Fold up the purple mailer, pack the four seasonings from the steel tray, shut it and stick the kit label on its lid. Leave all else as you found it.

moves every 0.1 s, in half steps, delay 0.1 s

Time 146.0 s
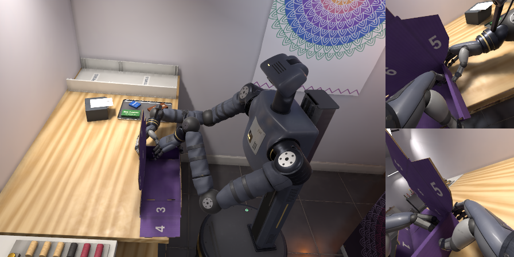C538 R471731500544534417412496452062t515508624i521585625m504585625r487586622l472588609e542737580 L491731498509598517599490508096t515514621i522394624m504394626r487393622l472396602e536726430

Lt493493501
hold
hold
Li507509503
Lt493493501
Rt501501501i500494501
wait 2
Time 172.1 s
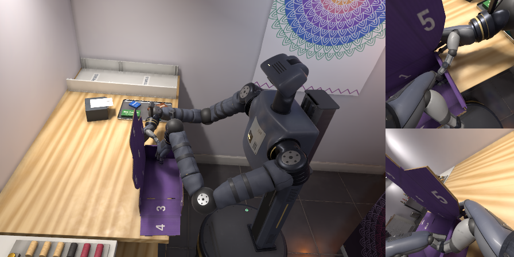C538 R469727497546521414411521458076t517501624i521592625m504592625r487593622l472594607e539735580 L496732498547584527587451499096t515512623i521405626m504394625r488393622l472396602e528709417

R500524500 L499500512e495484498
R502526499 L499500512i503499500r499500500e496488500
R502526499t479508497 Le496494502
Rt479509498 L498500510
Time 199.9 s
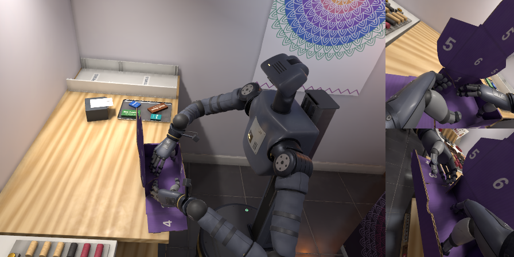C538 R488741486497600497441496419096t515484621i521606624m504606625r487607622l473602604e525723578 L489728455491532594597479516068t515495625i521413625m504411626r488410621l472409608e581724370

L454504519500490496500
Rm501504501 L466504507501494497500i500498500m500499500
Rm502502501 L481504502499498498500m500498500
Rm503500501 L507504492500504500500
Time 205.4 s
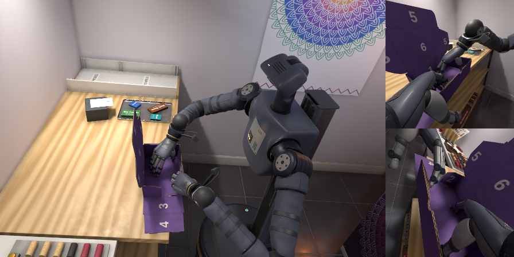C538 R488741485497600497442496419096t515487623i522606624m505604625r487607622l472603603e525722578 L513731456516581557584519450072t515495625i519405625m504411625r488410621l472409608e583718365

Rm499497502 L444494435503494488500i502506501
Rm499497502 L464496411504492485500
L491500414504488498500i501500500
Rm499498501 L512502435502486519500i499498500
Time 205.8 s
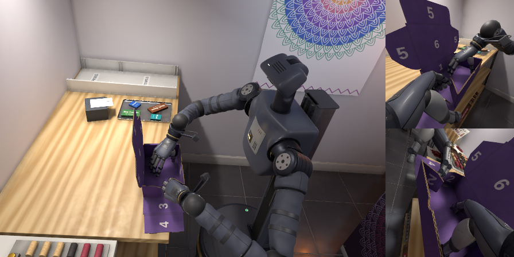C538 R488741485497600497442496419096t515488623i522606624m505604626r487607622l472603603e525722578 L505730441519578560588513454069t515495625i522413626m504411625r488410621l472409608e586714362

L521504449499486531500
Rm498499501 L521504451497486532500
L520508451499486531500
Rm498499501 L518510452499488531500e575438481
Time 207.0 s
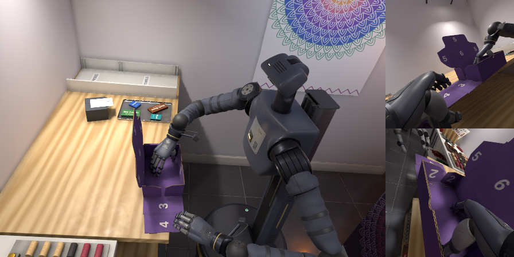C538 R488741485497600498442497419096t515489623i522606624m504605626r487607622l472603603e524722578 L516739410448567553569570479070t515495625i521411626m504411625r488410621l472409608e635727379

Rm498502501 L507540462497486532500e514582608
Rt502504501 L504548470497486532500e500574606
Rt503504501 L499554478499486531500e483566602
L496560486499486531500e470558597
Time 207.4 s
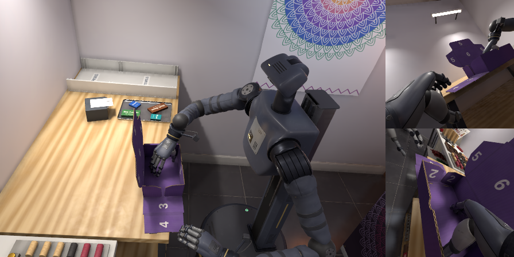C538 R489741485498600498442497419096t515489622i522606624m504606626r487607622l472603603e524722578 L517746403430554546554583484070t515495625i521411626m504411625r488410621l472409608e637740397

L493564490499486531500e459548589
Rm498503500 L490568493499486531500e453540574
L491558495497488528500e460526547
L493532499498494514500e482510517
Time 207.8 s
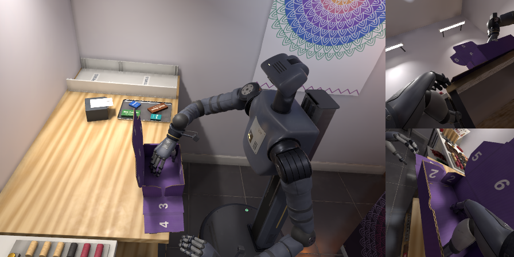C538 R489741485498600498442497419096t515489622i522606624m504606626r487607622l472603603e524722578 L516758400414535537533594489070t515495625i521411626m504411625r488410621l472409608e629751417

hold
hold
hold
Rm498503501
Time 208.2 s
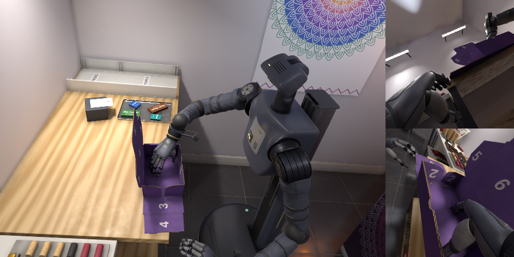C538 R489741485498600498442497419096t515489622i522606624m504606625r487607622l472603603e524722578 L516762400411529535527596489070t515495625i521411626m504411625r488410621l472409608e626753419

hold
L497504497
hold
Rm498504500
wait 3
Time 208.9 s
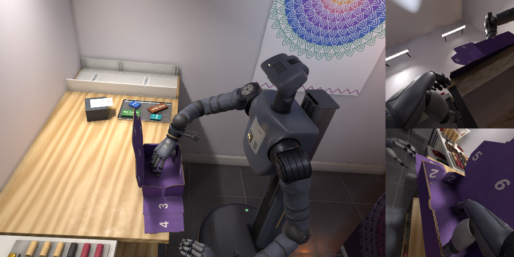C538 R489741485498600498442497419096t515489622i522606624m504606625r487607622l472603603e524722578 L516762400411529535527596488070t515495625i521411626m504411625r488410621l472409608e626753419

hold
Rm498504501
hold
hold
Rm498505500
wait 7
Rm498505500
hold
hold
Rm498506500
Rt503503501
hold
hold
Rm499503501 L481502520500504500500
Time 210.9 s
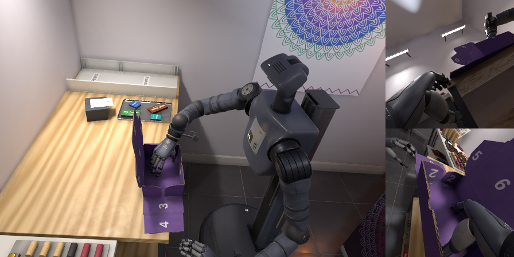C538 R488741485498600498442498419096t516489622i522606624m504609625r487607622l472603603e524722578 L516762400411529535527596489070t515495625i521411626m504411625r488410621l472409608e626753419

Rm499502501 L467500539500506500500
L472490539
Rm499501501 L486474531499504498500
L493454519498510496500
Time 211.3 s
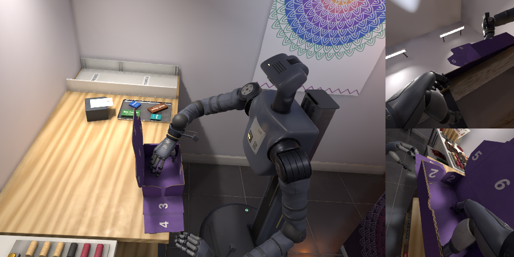C538 R488741485498600498442497419096t516489622i522606624m504609625r487607622l472603603e524722578 L511759408412530538527595487070t515495625i521411626m504411625r488410621l472409608e625754420

Rm499500501 L492436506498518495500e510486445
L486424504495524494500e500480419
Rt502504501m499499501 L480420509494530492500e486474407
L472424515490532492500e467472405
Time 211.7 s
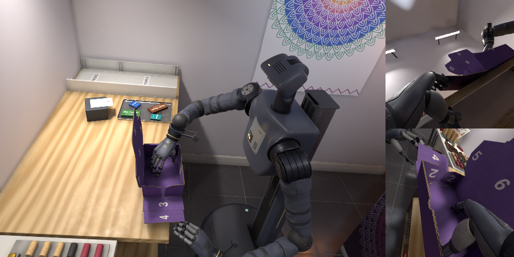C538 R488741485498600498442497419096t516489622i522606624m504609625r487607622l472603603e524722578 L510745410420534549528594480069t515495625i521411626m504411625r488410621l472409608e626751410

L464430518488532492500m500499501e452468405
Rm499498501 L458436524486532493500
L452442529484530494500
L446448536482530495500
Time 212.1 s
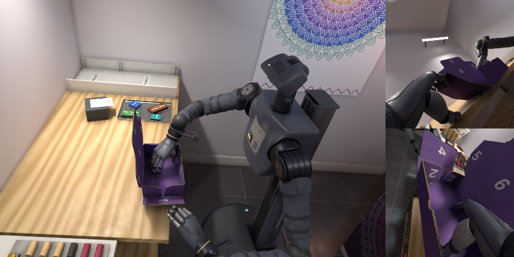C538 R488741485498600498442497419096t516489622i522606624m504608625r487607622l472603603e524722578 L503730415436544563527590464069t515495625i521412626m504410626r488410621l472409608e616744390

Rt501504501m499497501 L444452541483528497500m500500499
L445458547485526500500i501498499
Rm500496501 L445468554486524502500
L451476560487520501500
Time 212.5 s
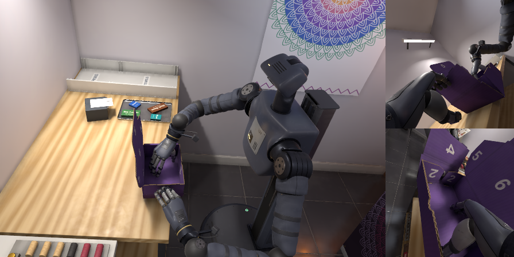C538 R488741485498600498442498419096t515488622i522606624m503608625r487607622l472603603e524722578 L492720425451553569518584448069t515495625i521412625m504411625r488410621l472409608e595737379

Rm500496502 L458484563490516502500i500498500e430486506
L467496563491512504500i500498500
Rm500495502 L473506561493508503500
L480516557495506502500
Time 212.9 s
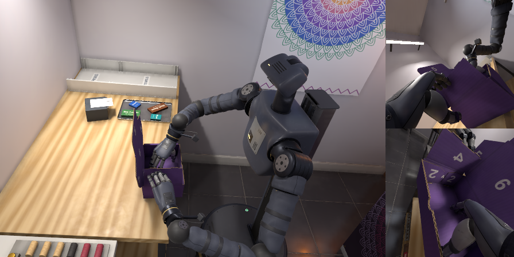C538 R488741485498600498441497419096t516488622i522606624m504608625r487607622l472603603e524722578 L484718440458558570509579440070t515495625i522410625m504410625r488410621l472409608e577734381

L490522551494504501500i499499500
Rm500495502 L507524543482504499500
Rm500494503 L521522537471504498500
L516522526467502495500i501500501
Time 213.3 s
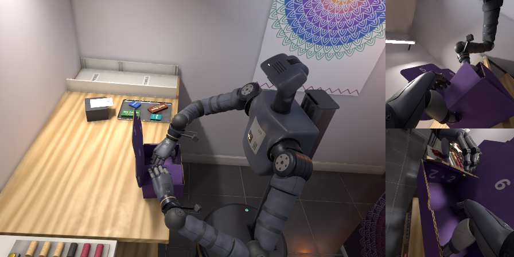C538 R488741485498600498441497419096t516488622i522606624m504608625r487607622l472603603e524722578 L485722449460564565507573432071t515496624i520409625m504410625r488410621l472409608e574735383

L503522516468502493500
Rt501504501m500494502 L495516509480502494500i501502500
L495508504t502496500i501502500m500501500r500505500l500505501
Rm500493502 Lt502491500i500504500m500502500
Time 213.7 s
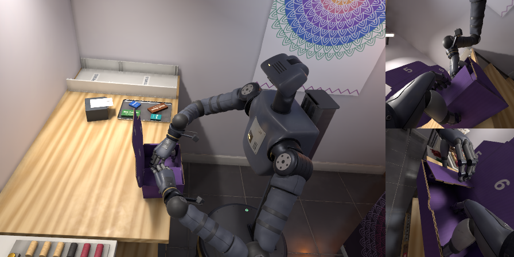C538 R488741485498600498441497419096t516488622i522606624m504607625r487607622l472603603e524722578 L487725451463577552508559420072t513497624i521409625m504410625r488410621l472409609e571729379

Rt500504501 Lr500504500l500503500
Li500505500m500502500r500502500l500501500
hold
Lt502494500i501503500r500501500
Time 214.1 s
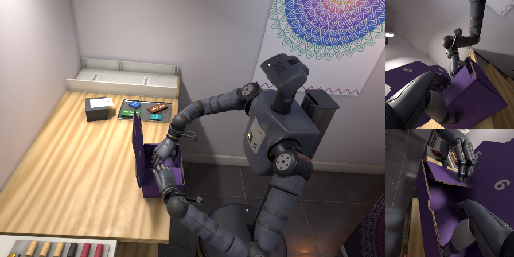C538 R488741485498600498441497419096t515488622i522606624m504607625r487607622l472603603e524722578 L487725451463577552509559419069t513496624i520411625m504413625r488415621l472414609e571729378

Lt502496500i501501500
Rm500493501 Lm500499500
Rt500504500 Lt502497501
Lt502498501
Rt500505501m500492502
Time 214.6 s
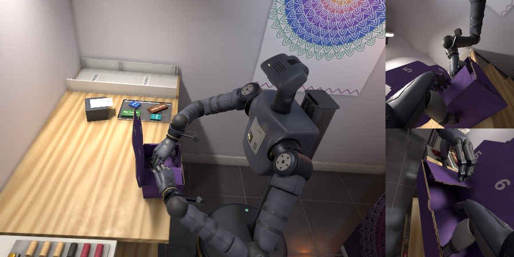C538 R488741485498600498441497419096t515488622i522606624m504608625r487607622l472603603e524722578 L487725451463577552509559420070t513497624i521411625m504412625r488416622l472414610e571729378

Li500500501
hold
Rm501492503 Lt502498500
Lt502497500i500501500
Rm501491503 Lt502494500i500502499
Li500502500
Lt502496501i500501500
hold
Lt502497500
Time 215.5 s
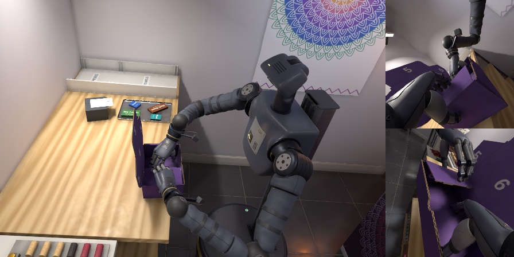C538 R488741485498600498441497419096t515488622i522606624m504607625r487607622l472603603e524722578 L487725451463577552508559419070t513497624i520411625m504412625r488416622l472414610e571729378

Lt502498500i501500500
hold
hold
Rm500490502 L496510502494502496500
L496516502489504494500t502491500i500504500m500501500
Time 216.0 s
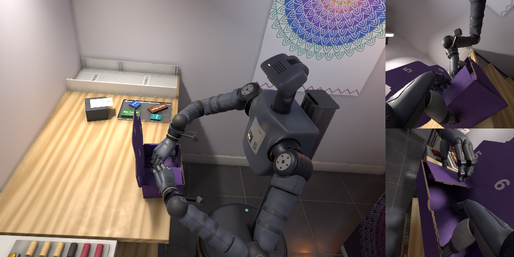C538 R488741485498600498441497419096t515488622i522606624m504607625r487607622l472603603e524722578 L487725451463577552508558419071t513497624i521410625m504412625r488416622l472414610e571729378

L494518501486504493500e485482491
L495516498488502492500t501491500i500505500m500503500r500502500l500502500
L495516498488502492500i500506500
Rm501490502 L496518500489502494500t501494500i500508500m500504500r500504500l500503500
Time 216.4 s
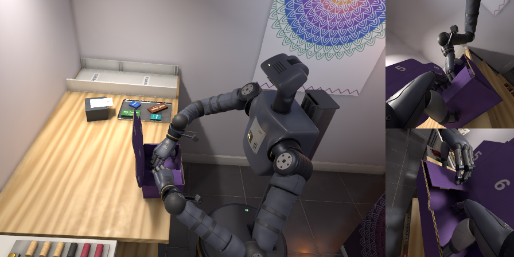C538 R488741485498600498441497419096t515488622i522606624m504607625r487607622l472603603e524722578 L487728451467583545509550414064t514492624i521411625m504414625r488416622l472415610e568726377

L496516500487502495500t502494500i500508500l500503500
L496516500486502493500i500507500m500503500r500503500
L496514500487500495500t501494500i500506500m500503500r500503500l500503500
L496514500487500495500i500506500m500503500r500503500
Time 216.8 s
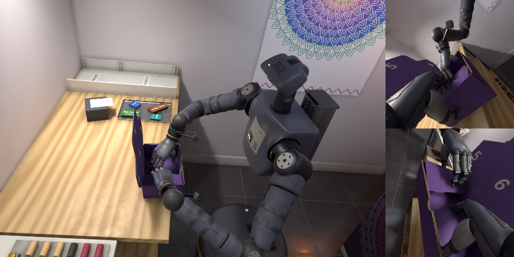C538 R488741485498600498441497419096t515488622i522606624m504607625r487607622l472603603e524722578 L487731451472589536510540409055t514487624i521416625m504418625r488421622l473419610e565723377

L497514497485500496500t501494500i500507500m500503500r500503500l500502500
L497514497485500496500t501495500m500503500l500502500
Rt499505501m500489502 L496514495485500496500t501495500i500506500m500503500r500503500l500503500
L496512495485500496500t500495500i500506500m500503500r500503500l500503500
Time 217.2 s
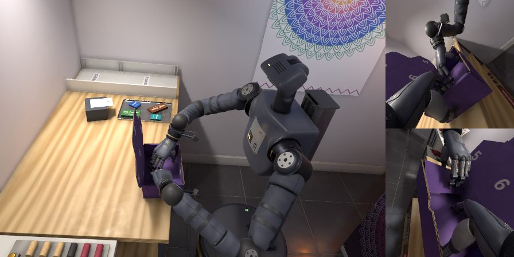C538 R488741485498600498441497419096t516488622i522606624m504607625r487607622l472603603e524722578 L487733450474593527511530405048t514483624i521419625m504421625r488424622l472422610e563721376

L496512495483500497500i500506500m500504500r500503500l500503500
L498512495484500499500t501495500r500503500l500503500
L497510493487500501500t501495500i500504500m500503500r500503500l500503500
L498508490490500502500t501495500i500504500m500503500r500503500l500503500
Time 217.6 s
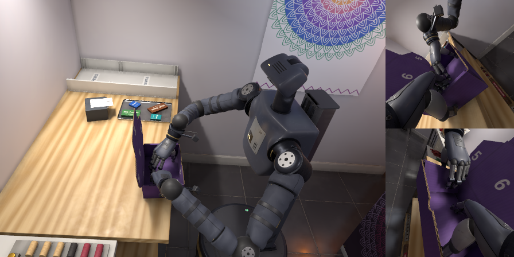C538 R488741485498600498441497419096t515488622i522606624m504607625r487607622l472603603e524722578 L487735448475596515511518402037t515477624i521425625m504425625r488428622l472426610e560718376

L499506489493498503500t500496500i500505500m500503500r500503500l500503500
L498504490495498502500t500495499i500506499m500504499r500504500l500503500
Rm501488502 L498502495496500502500t500494499i500507499m500505500r500501500l500504500
Lt500494499i500507499m500505500r500502499
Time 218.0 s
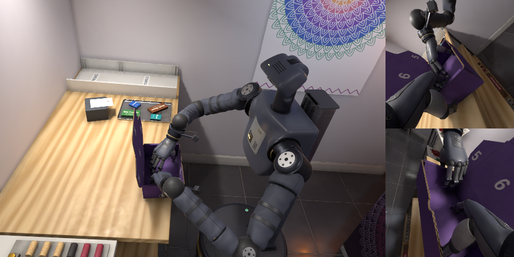C538 R488741485498600498441497419096t515488622i522606624m504607625r487607622l472603603e524722578 L487736447473596510511513402030t515472624i521427625m504428625r488430622l472429610e560718375

R497502499500500500500 L497502499t500494499i500507499m500505500r500502499l500503500
Lt500493499i500508499m500505499l500503500
Lt501492498i500508499m500505499
Rm500498500 Lt501490497i500508498m500505499l500503500
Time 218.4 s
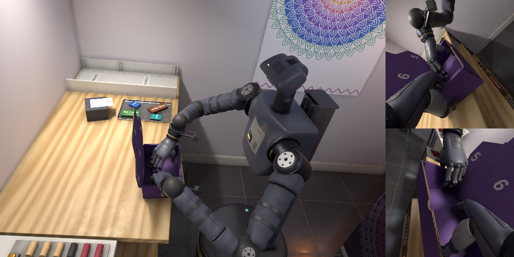C538 R488741485497600497441496419096t515490623i522606624m505599627r487607622l472603603e524722578 L487736446473596509511512401022t515468623i521431625m504432625r488432621l472433610e560717375

Rm499499500 Lt501488497i500509498m500506499r500501500
Rm499501500 Lt501487496i500510498m500506498
Rm499502500 Lt501485495m500507498
Rm499503500 Lt502484495i499511497r500501500l500501500
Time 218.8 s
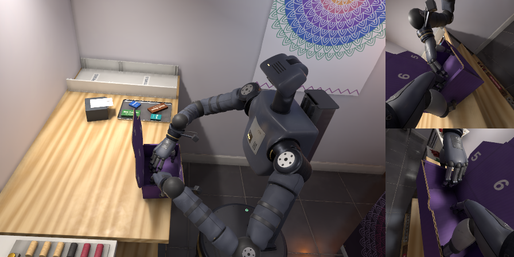C538 R488741485497600497441496419096t515491623i522606624m505600626r487607622l472603603e524722578 L487736446473596509511513401021t515468623i521432625m504433626r488433621l472436610e560717375

R499510503501500497500m499503500 Lt502483494i499512497
R496520506504502494500t502501500m499504499 L504504500501500497500t502482494i499513497m501507498r500501500
R495528509507502492500m499505499 L507506497499498498500t502480493m501507498r500501500l500501500
R497530508m499506500 L508506494498498501500t503479492i500514496m501508497r500502500
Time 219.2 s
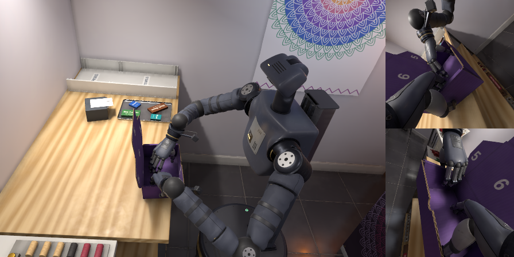C538 R488741485498600498441497419096t514492623i522606624m505601625r487607622l472603603e524722577 L487736446473596509511513401019t515467623i520433625m504433625r488434621l472437610e561717375

Rm497506501 L507506490498500505500t504479492m500509497
Rm497506501 Lt504478492i500516495m500510497l501502499
Rm497504501 L502506490498500501500t504478491r500503499
R498528505m497502501 Lt504477490i500518494m501511496r500504499
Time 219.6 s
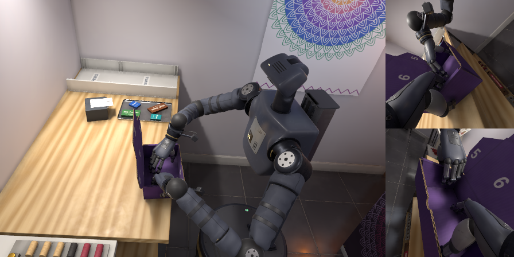C538 R488741485499600499441499419096t516493623i522606624m505607624r487607622l472603603e524722577 L488736446470595509511513401018t515466623i520432626m503433626r488434621l472438609e563718374

Lt504477490i500519494m501512496
Rm497500502
Rm498499502 Lt504475489i500520493l500501500
Rm498498502
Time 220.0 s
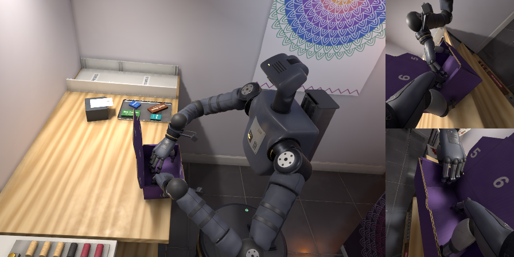C538 R487741486499600499441499419096t517493623i522606624m504610624r487607622l472603603e524722577 L488736446470595509511513401018t515465623i521432626m504433626r487434621l472438609e563718374

Rm499497502 Lt504473488i500521493m501513495r500504499l500502500
Rt498500500m499496502
Rm499495502 L499506494t504471486i499522493r500505499
Rm499494502
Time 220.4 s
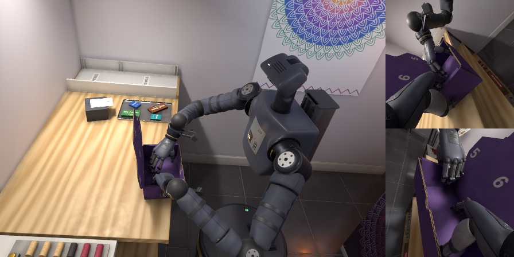C538 R487741485499600499441498419096t517493623i522606624m503610625r487607622l472603603e524722577 L488736445470595509511513401016t515465623i522433625m504434626r487435621l472438609e563718374

hold
Rm500493502
Rm500493502
Rm500492502
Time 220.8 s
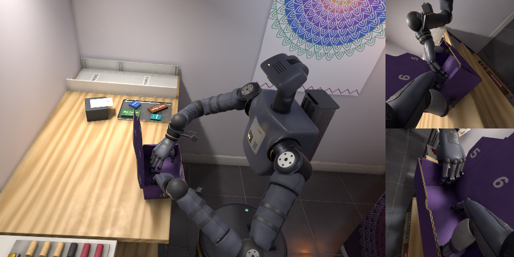C538 R487741485499600499441498419096t517492623i522606624m503610625r487607622l472603603e524722577 L488736445470595509511513401014t515464623i521435625m504435625r487436621l472438609e563718374

Rm501491502 L499504494
L498502490507500490500
Rt497501501m501490503 L496498486515502484500
L496496486512502488500t504474487i499518493r501505499
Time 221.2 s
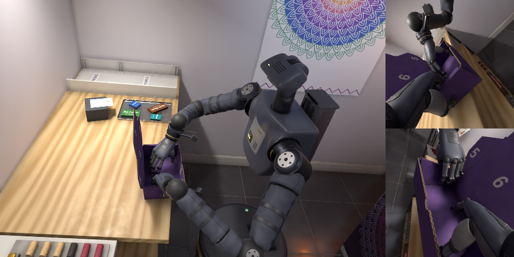C538 R487741485499600499441498419096t517492622i522606624m504609625r487607622l472603603e524722577 L488736445472595511511514402013t516463622i521435625m504435625r487436621l472438609e563718374

Rt497502500m500489503 L498498490t504472487i499520493m500512496l500504499
L498500496494496505500
Rm500489502 L499504503486494513500
Rm500488502 L499502507487496510500m500509497r500504499l500504499
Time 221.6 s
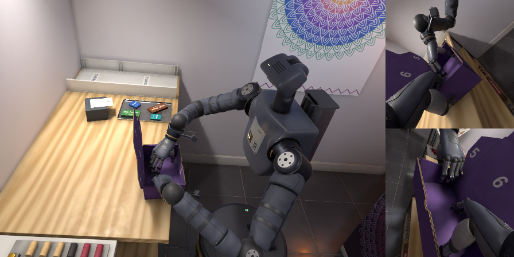C538 R487741485498600499441498419096t517491623i522606624m504609625r487607622l472603603e524722577 L489736444475596514511517402004t516459622i520441624m504440624r488439621l472438609e563718374

Rt497502500
Rt497502501
Rm501487503 L498502501
Lt503476488i500513495m501507497r500503499l501503500
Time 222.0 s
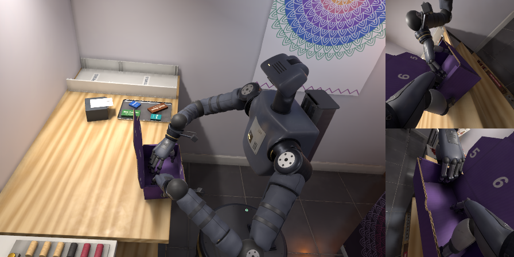C538 R487741485498600499441498419096t516490623i522606624m503608625r487607622l472603603e524722577 L489736444470595508512512401004t516460622i520442624m504441624r488440621l471439609e563717373

Rm501487503 Lt503477489i500512496m501506498
Rt496503500 Lt503478490
Rm501486503 Li499511496l501504499
Lt503479491
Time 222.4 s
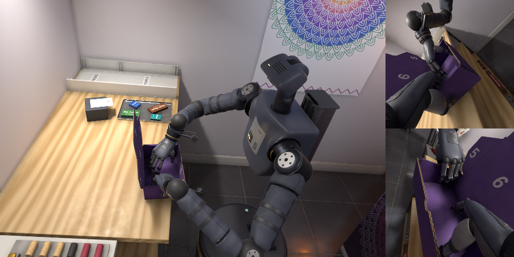C538 R487741485498600499441498419096t516491623i522606624m504608625r487607622l472603603e524722577 L489736444470595508512512401004t516460622i520442624m504441625r487440621l471440609e563717373

Lt503480492i500510497m500505498
Li500509497
Rm501485502 Lt502481492m500504498
Rm501484502 Lt502483492i500508497
Lt502484493i500507497
Rt495503500 Lt502485494i500507498m500504499
Lt502483493
Rm501483502 Lt502481492i500509497m500504498l502504499
Lt502480492i500510497m500506498
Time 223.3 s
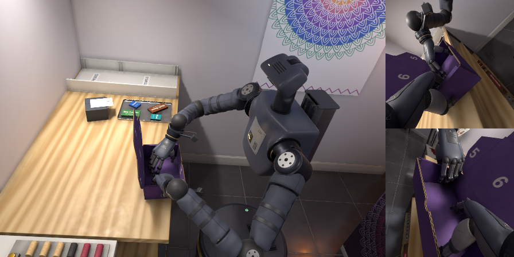C538 R487741485498600498441498420096t516490622i522606624m504608625r487607622l472603603e524722577 L489736444470595508512512401004t516461623i521442625m504441625r487440621l472440609e563717373

Lt502481492
Rm502482503 Li499509497l501503499
Lt502483493i499508497m501505498
Lt502485494i499507497m501504498r500502499
Lt501486495i500507498
Rt495503501m501481503 Li500506498m500504499
hold
R503528507506500493500
Rt498503500
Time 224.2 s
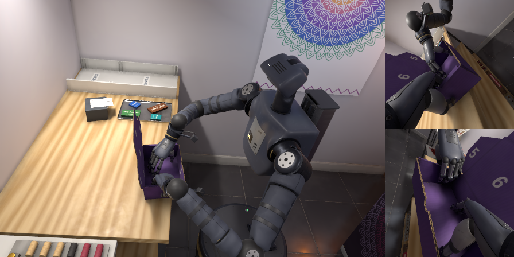C538 R487741485498600498441498420096t513491623i522606624m504607625r487607622l472603603e524722577 L489736445471595508512512401005t515461623i521442625m504441625r487440621l472440609e563717373

Rm501481502 Lt501487495r501501500
Rt500503500 Li500505498m500503498
Rt501503501 Ll502503499
hold
Rt502502501m500484502 Lt502484494i499507498m500504499r500502499
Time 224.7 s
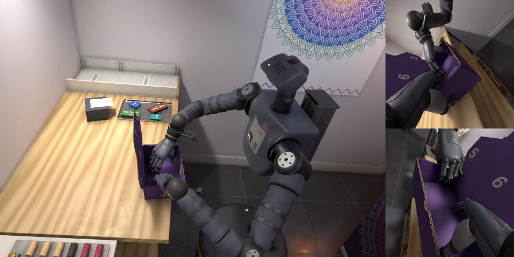C538 R487741485498600498441497420096t513491622i522606624m505604625r487607622l472603603e524722577 L489736445471595508512512401005t516461623i521441625m504441625r488440621l472440609e563717373

Lt502482493i499508497m501505498l501502499
Rt503502501m500486503
Rm500487503 Lt502483493
Rt504502501 Li500508498m500505498
Rm499488502
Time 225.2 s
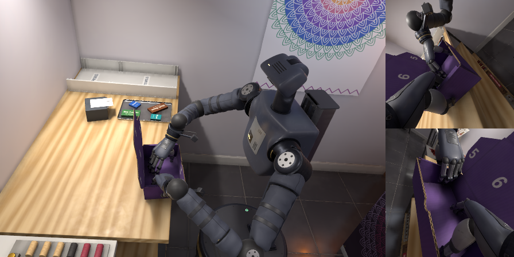C538 R487741485498600498441497419096t513491623i522606624m505603626r487607622l472603603e524722577 L489736444471595508512512401004t516461623i521442625m504441625r488440621l472440609e563717373

Rm499489502
Rt505501500m499490502 Lt502484493l501502500
Lt501485494i500507497
Rt505501500m499491502 Lt501486495i500507498m500504499
Rt505501500 Li500506498l501503499
Rt506501500m499492502
Lt501487495
Rm499493502 Lt501488495i499505498l501502500
Rt506500501 Lt501489496m500503499r500501500
Rt506500501m499493502 L498506501498498505500i500504499
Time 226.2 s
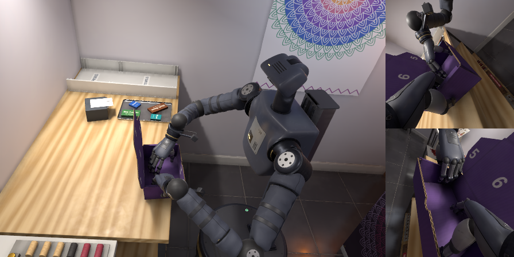C538 R487741485498600498441497419096t515491622i522606624m504604626r487607622l472603603e524722578 L489736445470595508512512401005t515461623i521442625m504441625r488440621l472440609e563717373

Rm499494502 L501510502492494517500t501487495i500505498m500504498l501503499
Rt505501500 L502512505487492526500t502486495i500506498r500502499
Rt504501500m499495502 L501514506485494529500r500503499
Rm499495502 L499516507487496528500t503485494
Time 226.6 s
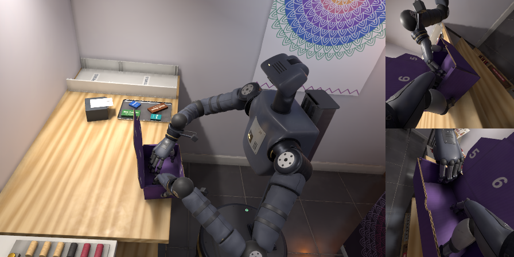C538 R487741485498600498441497419096t517490623i522606624m504604626r487607622l472603603e524722578 L489737445457590500514507401005t515461623i521442624m504441625r488440621l472440609e567718372

Rt503501500m499496502 L497518508488498527500
Rt502501500 L494518507489500525500
Rt501501500 L494518507491500524500
Rm500496502 L494518505494500520500l500501500
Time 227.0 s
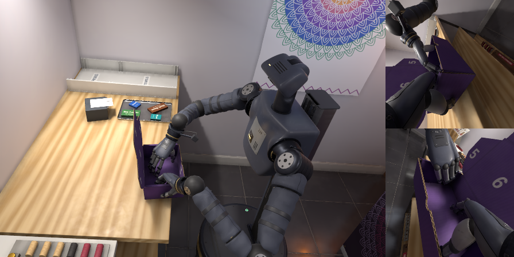C538 R487741485498600498441497419096t518491622i522606624m503605626r487607622l472603603e524722578 L489738445440580491515501401005t515462623i521442624m504442625r488441621l472442609e572720371

Rt501501500 L493518503497500517500
Rm500497501 L494518501499500512500
Rt500501500m501497501 L494518501499500507500t502484494i499508497m501505498r500501500
L494518501499500507500
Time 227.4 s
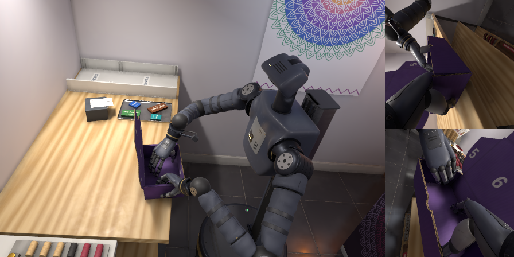C538 R488741485498600498441497419096t517491622i522606624m503605626r487607622l472603603e524722578 L489738445433573490516500401005t515462623i521443624m504442625r488442621l472442609e574721370

R498528505 L494518501499502507500
hold
hold
hold
